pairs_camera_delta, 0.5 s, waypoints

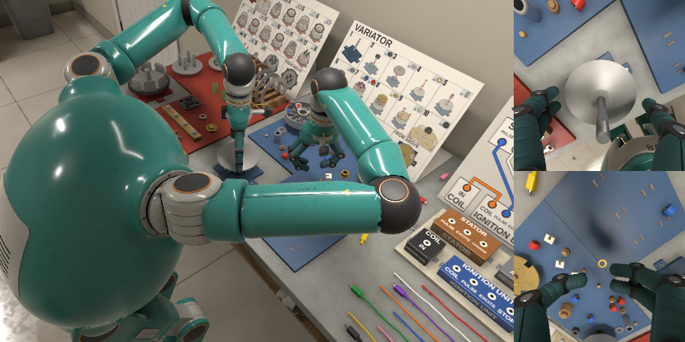R 139 -9 996, -4 71 70, -100 0 -6, 27, tips 0 -23 130, 12 20 131, -12 20 131. L -48 -58 1060, -4 71 70, 6 70 -71, 115, tips 0 69 145, 12 -63 147, -12 -63 147. Base. Camera 1644, 4 -70 -71

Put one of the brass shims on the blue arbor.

R: position x=-10 y=+34 z=+64 rotation rx=-0.1 ry=+6.1 rz=+6.3 grip=-2 thumb thumb_x=+0 thumb_y=+2 thumb_z=-1 index index_x=+0 index_y=+0 index_z=+0 middle middle_x=+0 middle_y=+0 middle_z=-1 | L: position x=-12 y=-99 z=-35 rotation rx=-0.3 ry=+0.2 rz=+0.5 grip=+7 thumb thumb_x=+0 thumb_y=+1 thumb_z=+1 index index_x=+0 index_y=-6 index_z=+0 middle middle_x=+0 middle_y=-5 middle_z=+0 | base forward=+0 left=+0 turn_left=+0.0
